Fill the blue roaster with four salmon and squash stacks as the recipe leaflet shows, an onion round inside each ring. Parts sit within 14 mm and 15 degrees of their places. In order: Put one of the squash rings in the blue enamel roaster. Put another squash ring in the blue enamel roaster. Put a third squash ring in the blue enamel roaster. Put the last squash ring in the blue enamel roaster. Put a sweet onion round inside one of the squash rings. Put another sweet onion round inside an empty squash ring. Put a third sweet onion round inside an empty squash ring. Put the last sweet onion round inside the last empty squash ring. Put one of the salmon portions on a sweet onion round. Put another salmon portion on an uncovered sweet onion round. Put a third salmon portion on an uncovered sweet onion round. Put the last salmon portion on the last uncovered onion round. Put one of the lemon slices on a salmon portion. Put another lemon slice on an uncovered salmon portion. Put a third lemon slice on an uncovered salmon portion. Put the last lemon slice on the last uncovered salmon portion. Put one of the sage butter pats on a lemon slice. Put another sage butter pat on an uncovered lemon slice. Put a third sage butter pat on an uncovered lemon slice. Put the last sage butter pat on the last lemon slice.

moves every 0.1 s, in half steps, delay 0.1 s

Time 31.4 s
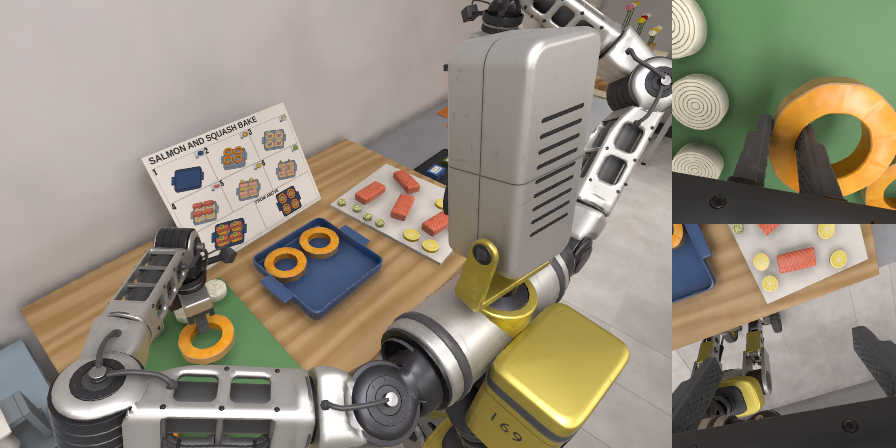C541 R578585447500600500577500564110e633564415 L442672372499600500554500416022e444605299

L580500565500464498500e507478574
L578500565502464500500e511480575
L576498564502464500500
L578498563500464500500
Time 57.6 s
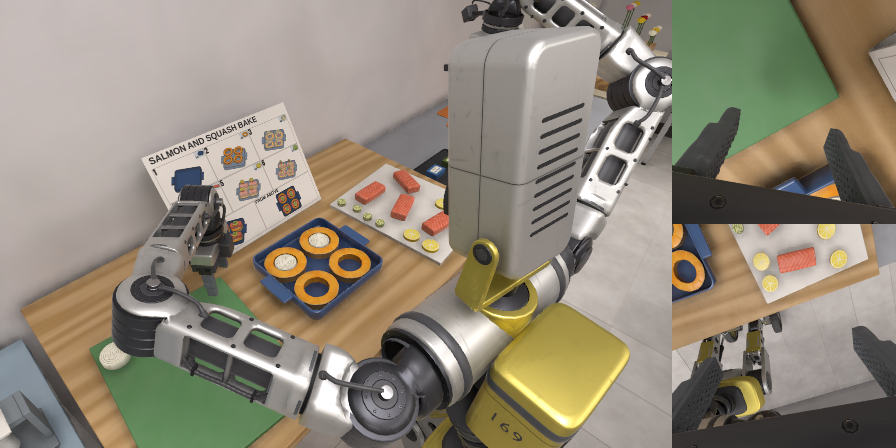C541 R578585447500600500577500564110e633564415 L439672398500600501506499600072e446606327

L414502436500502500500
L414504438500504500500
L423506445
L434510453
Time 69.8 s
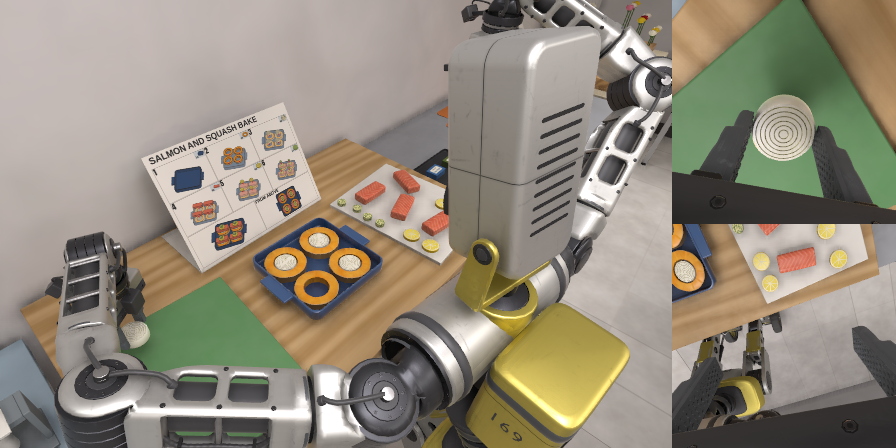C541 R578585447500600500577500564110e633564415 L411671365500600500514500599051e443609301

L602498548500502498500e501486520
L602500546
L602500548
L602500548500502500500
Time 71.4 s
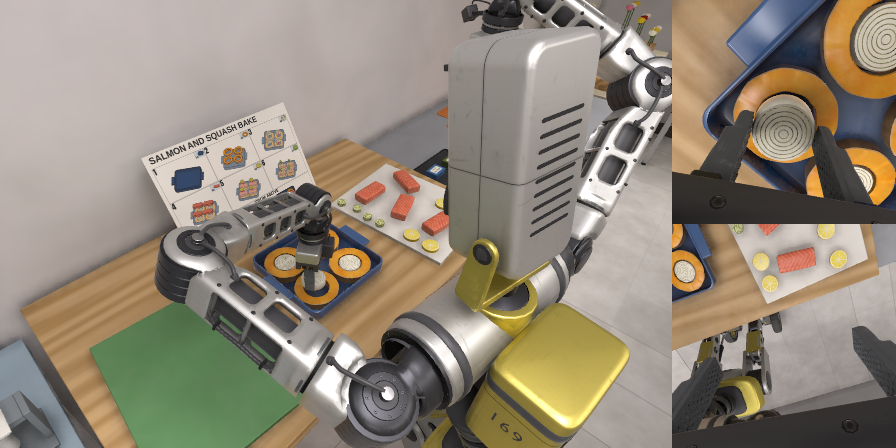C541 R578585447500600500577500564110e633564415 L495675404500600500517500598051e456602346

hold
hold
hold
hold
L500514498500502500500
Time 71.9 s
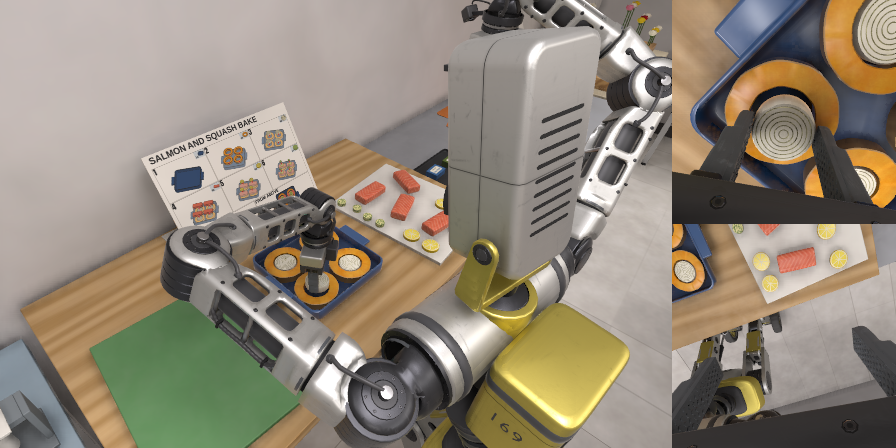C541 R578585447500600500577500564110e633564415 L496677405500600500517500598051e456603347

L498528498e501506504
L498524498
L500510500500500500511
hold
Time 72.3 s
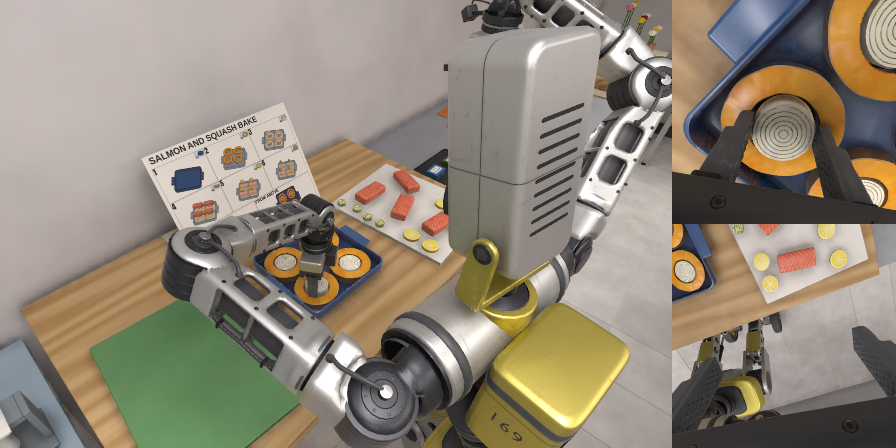C541 R578585447500600500577500564110e633564415 L496681405500600500518500598051e456604348

hold
hold
L500498500
L500482500
L495464497
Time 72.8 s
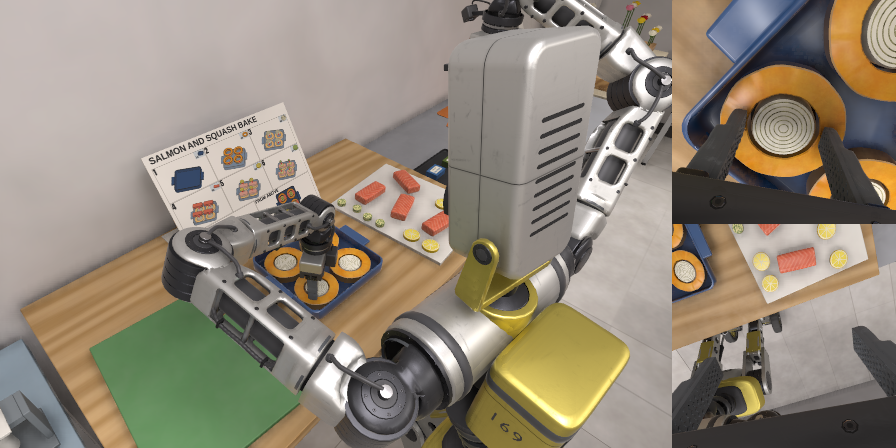C541 R578585447500600500577500564110e633564415 L496681404500600500518500598062e456604348

L478454477
L457452458
L443460442
L435470433
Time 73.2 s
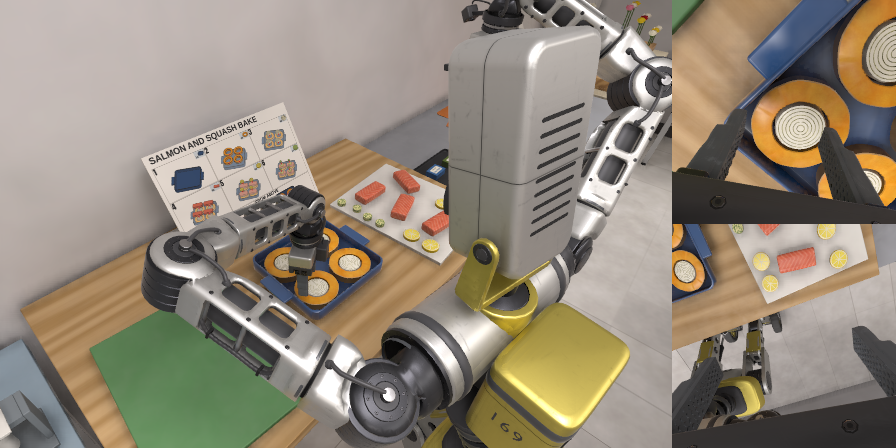C541 R578585447500600500577500564110e633564415 L489671398500600501518499598062e453600340

L431478429
L431480429
L431482429498500500500
L431484429
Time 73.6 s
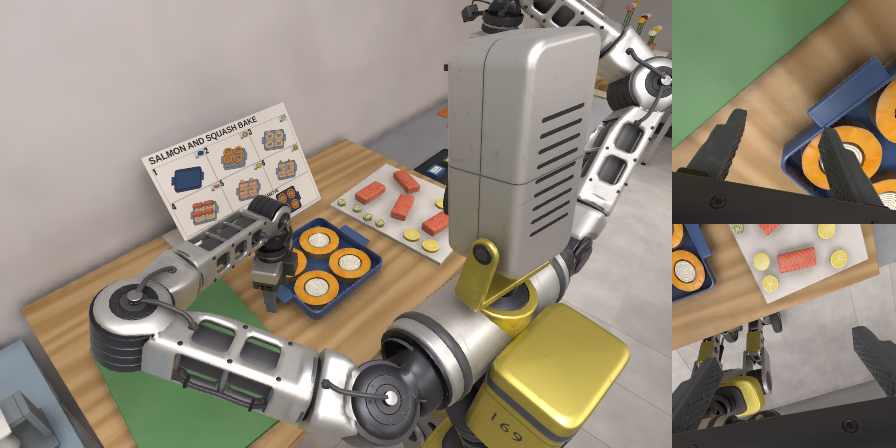C541 R578585447500600500577500564110e633564415 L474666383500600501518499598062e446599320

L431486429e494512406
L431484431e501512411
L435486433e506516418
L441488440
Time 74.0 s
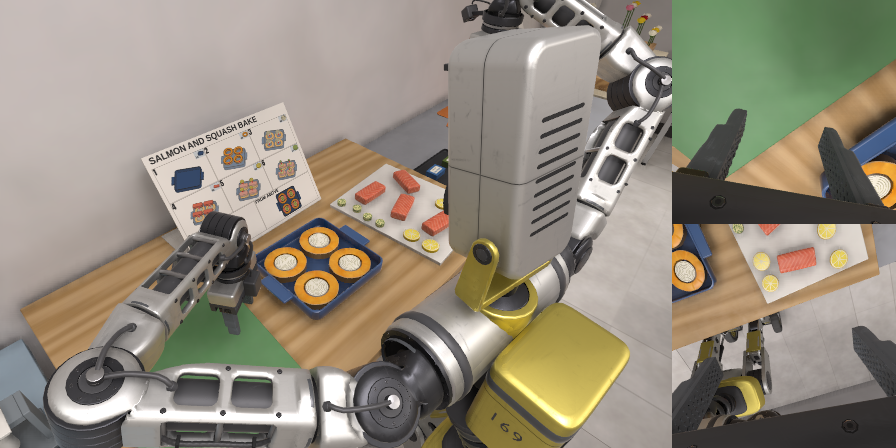C541 R578585447500600500577500564110e633564415 L459663367500600501518499598062e445602299

L453490452
L465492467
L481496483
L495498495
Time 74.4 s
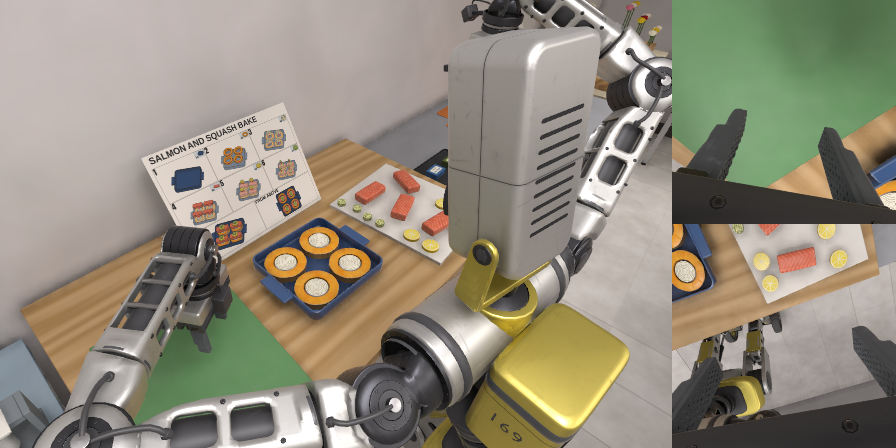C541 R578585447500600500577500564110e633564415 L450661358500600500518500598062e446606286

hold
L500500500
hold
R504500501500502500500
R511502508500508502500
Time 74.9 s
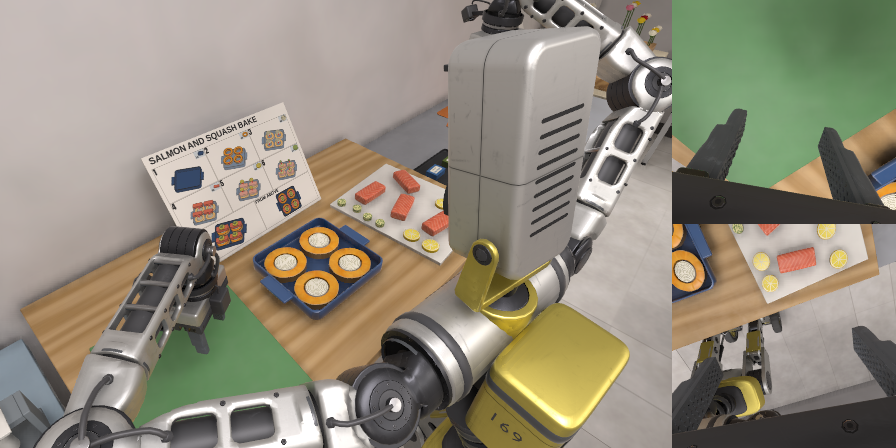C541 R578585447500600500577500564110e633564415 L450660357500600500518500598062e447607285

R525504517501514504500
R538508523501522506500
R549514529501528508500e540520494
R560520534501534510500e545526491
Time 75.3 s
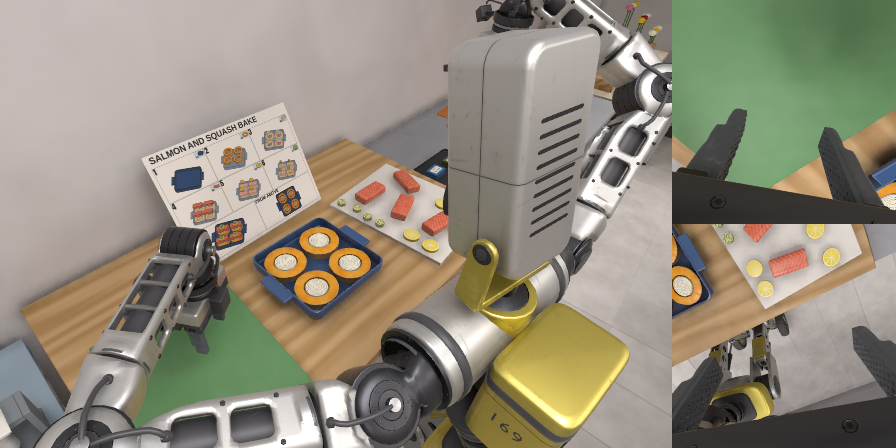C541 R583586450497600500583502555110e637567415 L449661357500600500518500598062e446607285

R568528536500540512500e550536495
R573538542496544513500e552546498
R575550543494546513500e553552500
R571564544492548513500e553564502
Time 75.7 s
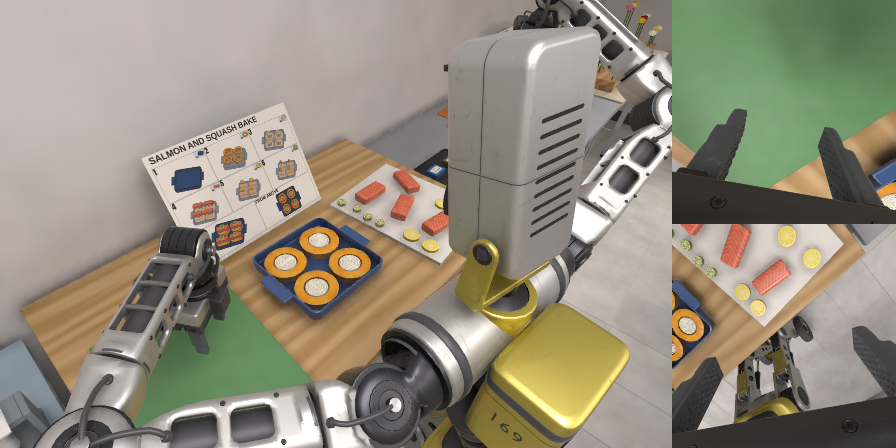C541 R600594460487599501596512524110e648574414 L450661357500600500518500598062e446607285

R565578541488548514500e550572507
R552590539486546512500
R536600539484542513500
R515608536481538511500
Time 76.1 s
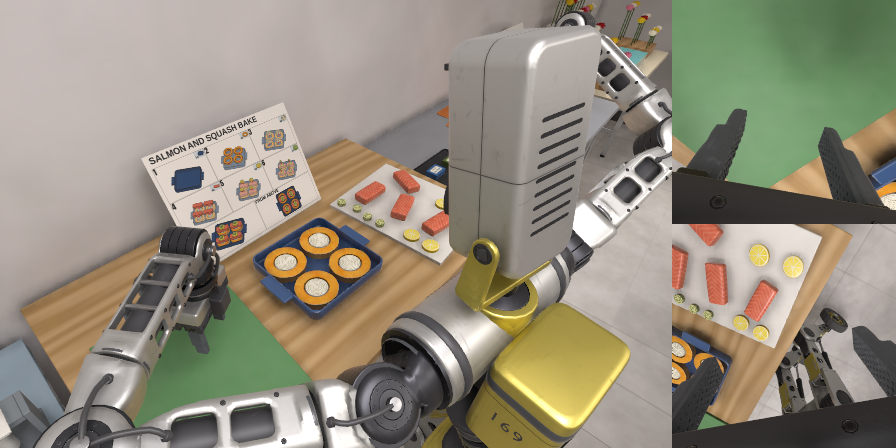C541 R612609468478597499597522491110e659590415 L450660357500600500518500598062e446606285

R493614531481534507500e509588531
R472612526480528503500e494590541
R451608525482522501500e482582545
R434602522483518496500
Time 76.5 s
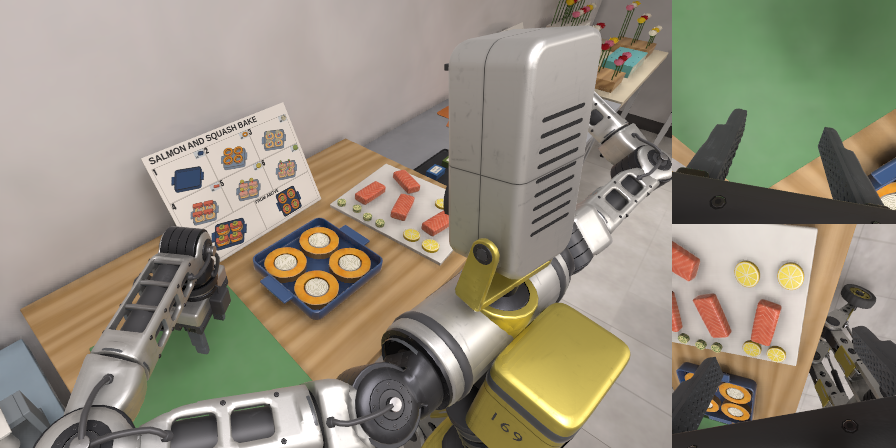C541 R609636476470595490589524461110e661610422 L450661357500600500518500598062e446607285

R420592518487512494500e455566551 Le502500500
R409582513493506491500e445554555
R404566510496502488500e439540552
R406558506500498484500e432532548
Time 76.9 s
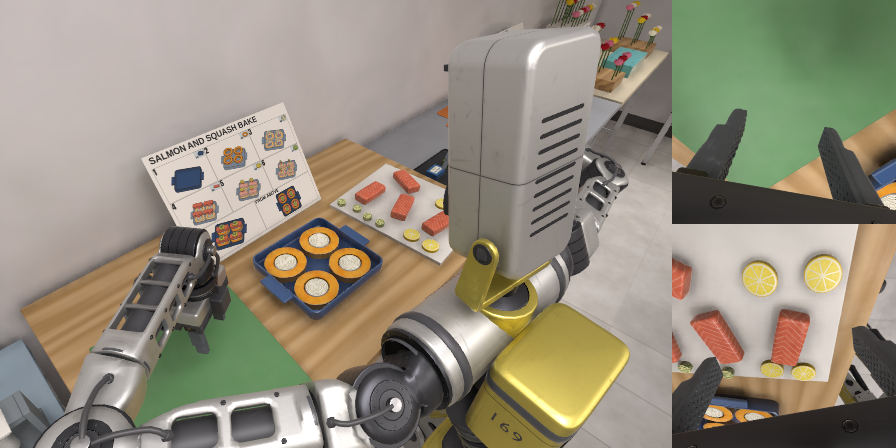C541 R591656479474595484587515452110e651624434 L450661357500600500518500598062e447606285

R408544506506496483500e430520545
R411532503508496483500e431508539
R422522504510496484500e432500534
R430514502512494486500e439496527
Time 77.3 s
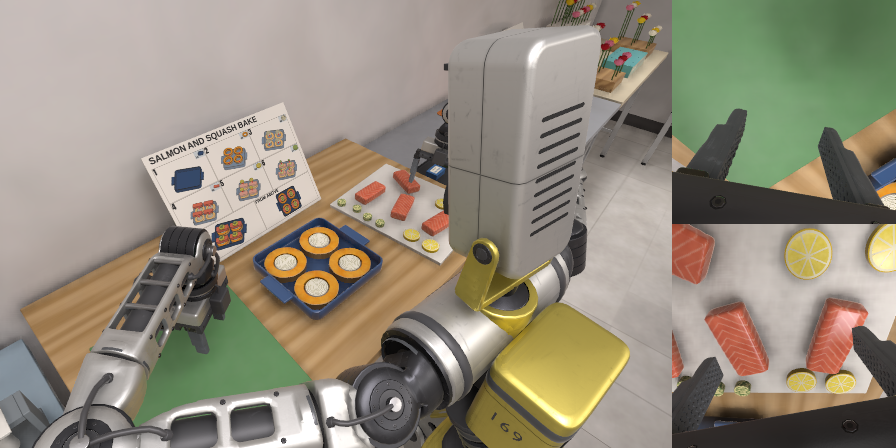C541 R571665480488598487589505455110e635629444 L450660357500600500518500598062e447606285

R440508503514494488500e445494522
R450502501515496490500e454490517
R462500502511498490500e465488511
R472500500509498493500
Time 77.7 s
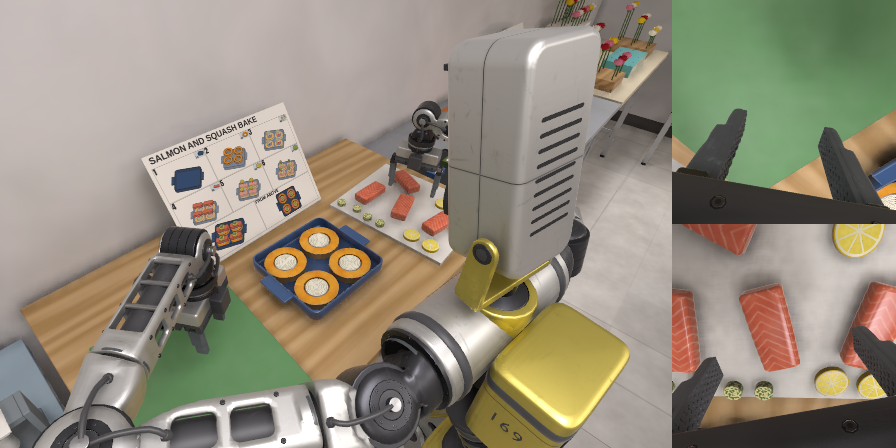C541 R559666481497600496591501458110e623628449 L450661357500600500518500598062e447606285

R482500501506498497500
R492498501502498500500
hold
R500500500
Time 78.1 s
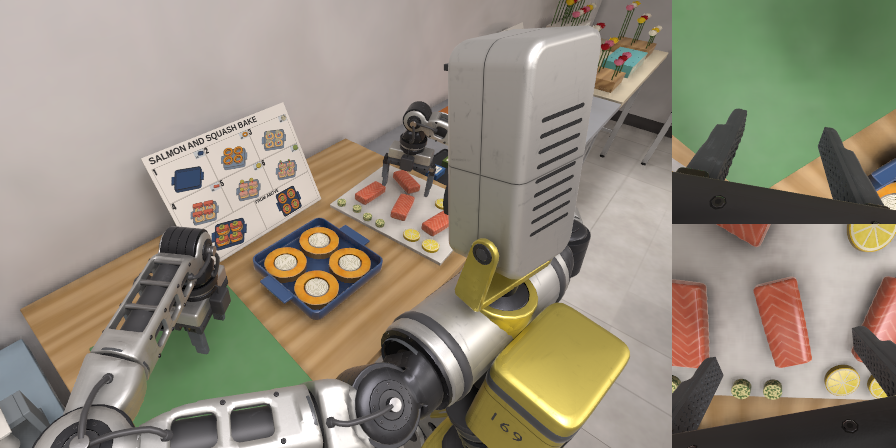C541 R555666481500600500591500459110e619627450 L450661357500600500518500598062e447606285

hold
R500500500500500500461
hold
hold
hold
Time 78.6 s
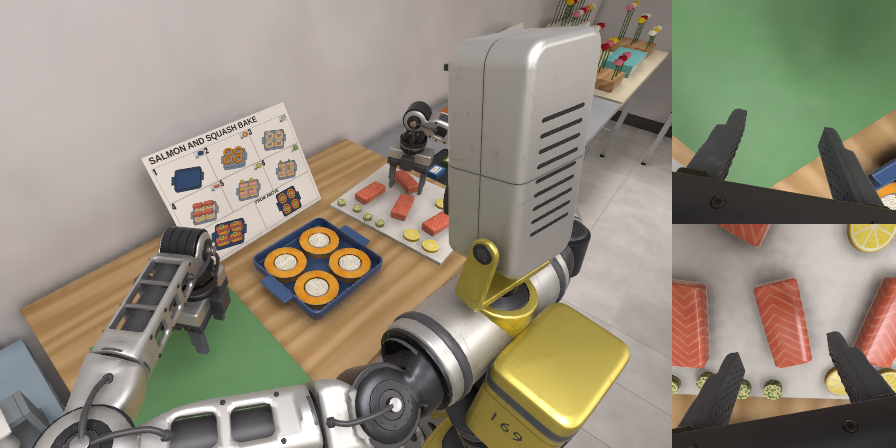C541 R555666481500600500591500460071e619627450 L450661357500600500518500598062e447606285

hold
R502512500
R502530500
R502548500
R502560500
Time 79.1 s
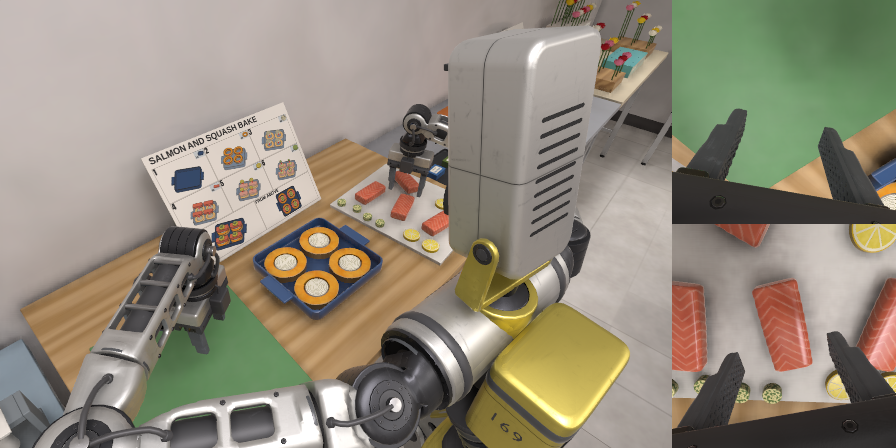C541 R556669481500600500591500460071e619628450 L450661357500600500518500598062e447606285

R502556500
R502546502502500500500
R502530502
R500518500
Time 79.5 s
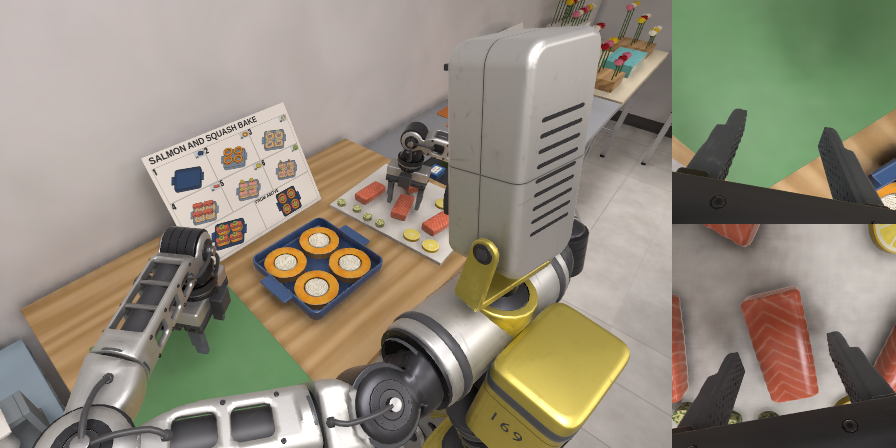C541 R556681481500600500591500460071e620632449 L450661357500600500518500598062e447606285

R500508500
hold
hold
R500500500500500500466
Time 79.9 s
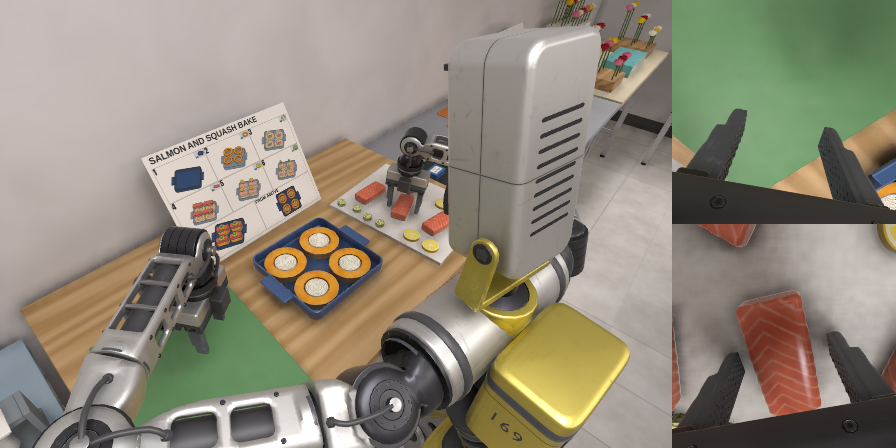C541 R556684481500600500591500460071e621633449 L450661357500600500518500598062e447606285

hold
hold
hold
R500494500
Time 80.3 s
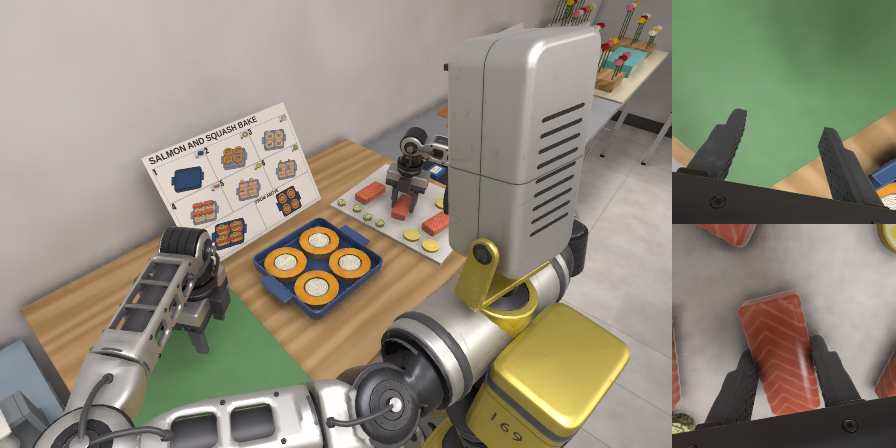C541 R556684481500600500591500460043e621633449 L450661357500600500518500598062e447606285

R500478500
R493458495
R473448480500504500500
R448448463500508500500
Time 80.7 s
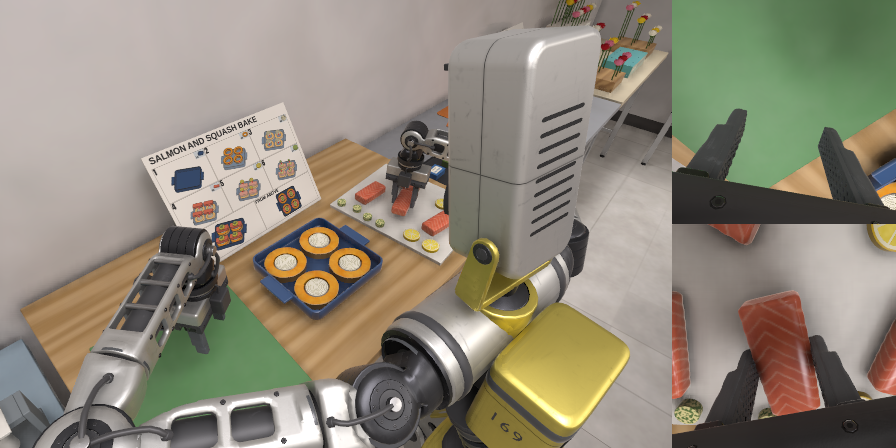C541 R555678480500600501591500459043e620631449 L450661357500600500518500598062e447606285

R428462450500510500500
R417482444500510500500
R414494440500512500500
R414498440500512500500
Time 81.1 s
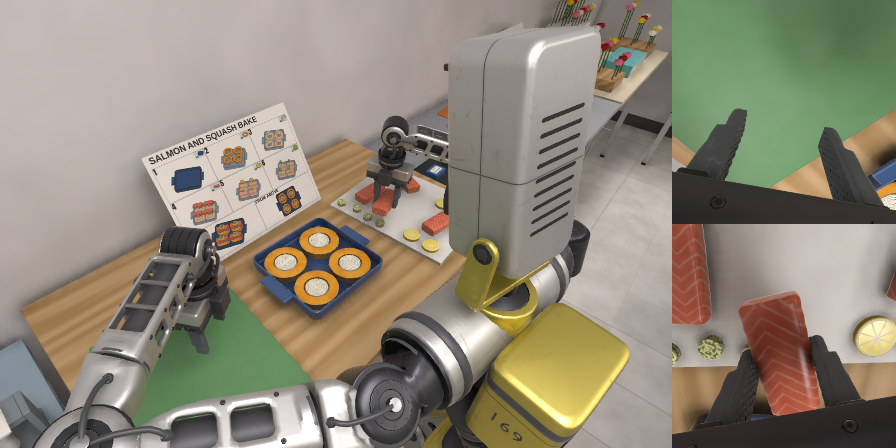C541 R541671470500600500588500453043e609630451 L450661357500600500518500598062e447606285

R414498438500510500500
R412500438500510502500
R412500440500512502500
R414500440500512500500
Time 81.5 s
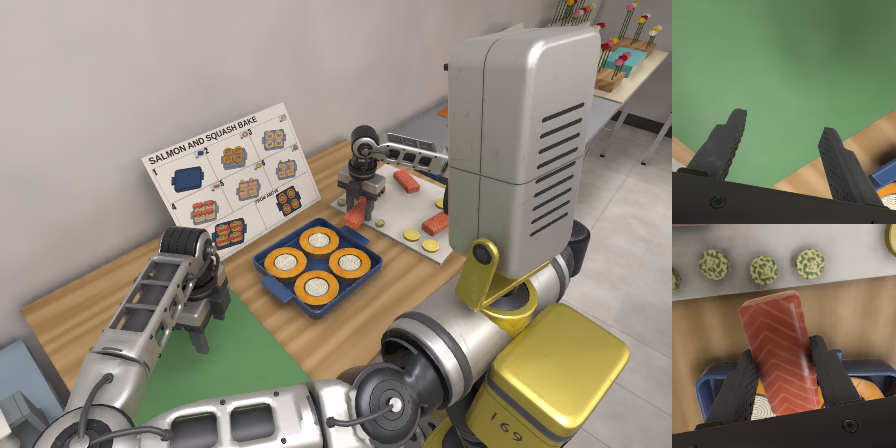C541 R522671457500600501584500446043e592631451 L450661357500600500518500598062e446606285

R414500438500512500500
R412500438500510502500
R412498440500510502500
R414500440500512502500
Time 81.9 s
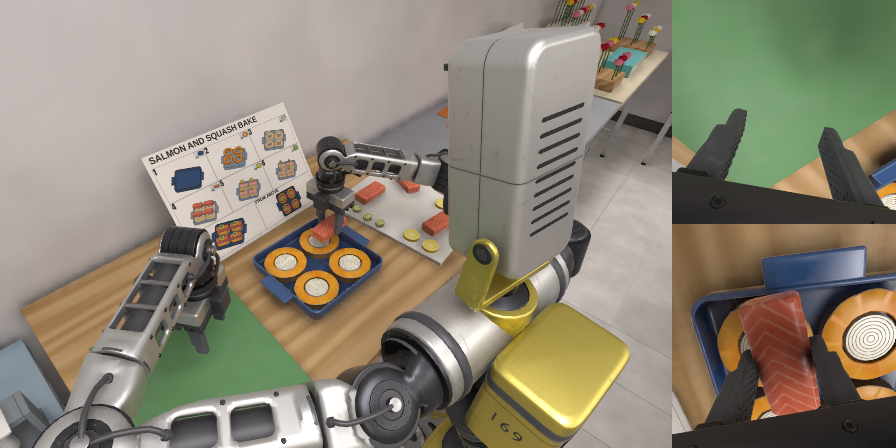C541 R500671442501600500578500438043e573630446 L450661357500600500518500598062e446606285

R414502438500512502500
R416504440500510500500
R426514448500508500500
R441524458500506502500
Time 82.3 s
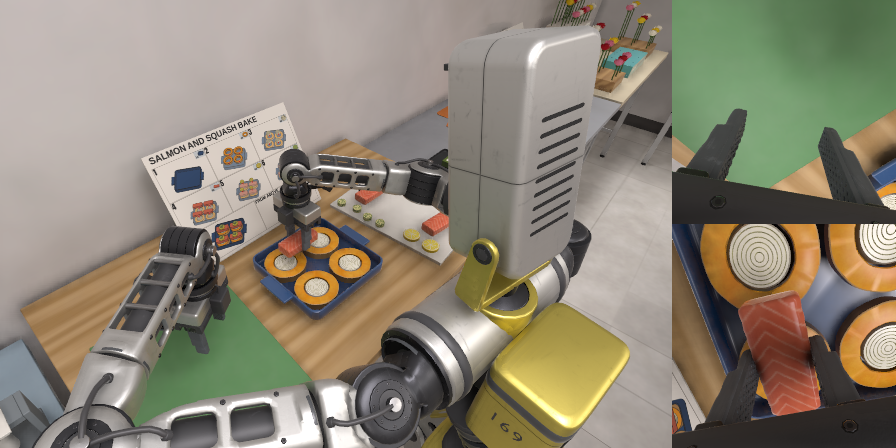C541 R484671430501600500573499432043e555628435 L450661357500600500518500598062e446606285

R468534478500504502500
R491538495
R500528502
R500514502
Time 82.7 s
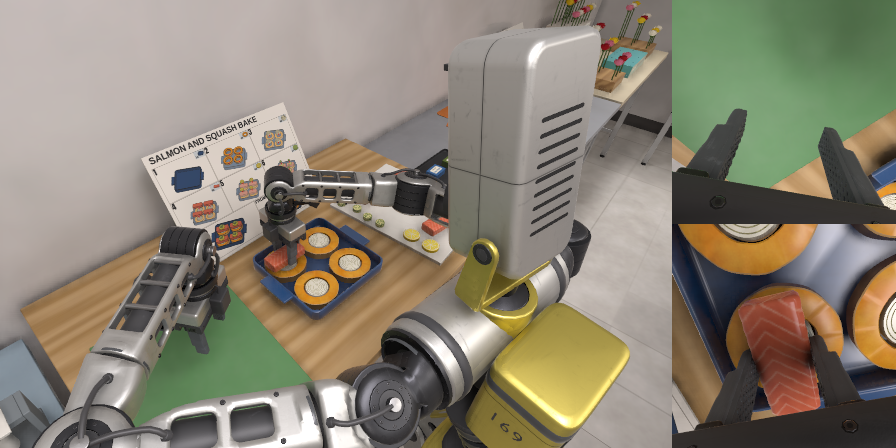C541 R476679424500600500571500429043e547630428 L450661357500600500518500598062e447606285

hold
hold
R500500500500500500517
hold
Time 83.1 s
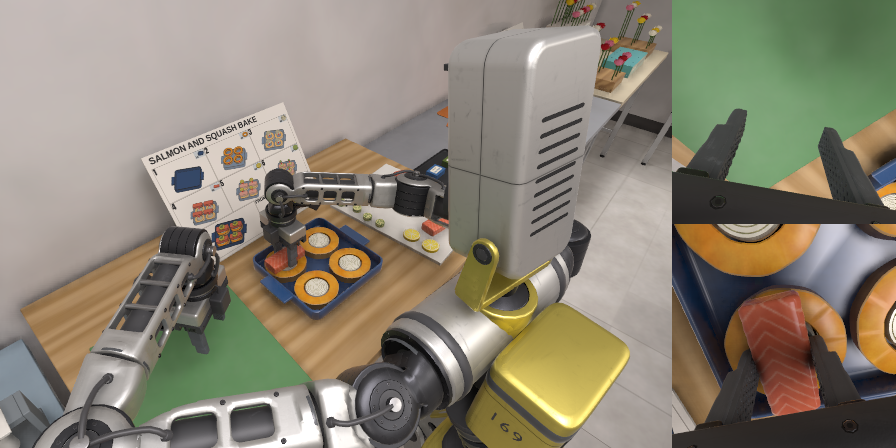C541 R476680424500600500571500429043e548631428 L450661357500600500518500598062e447606285

hold
hold
hold
R500488500
R500468500
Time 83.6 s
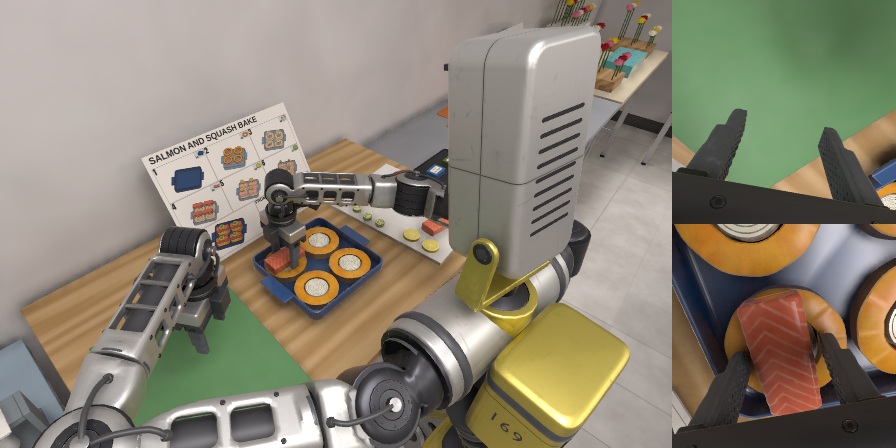C541 R476680424500600500571500429060e548631428 L450661357500600500518500598062e447606285

R515454516
R535452543
R552464567
R562480578500500500511
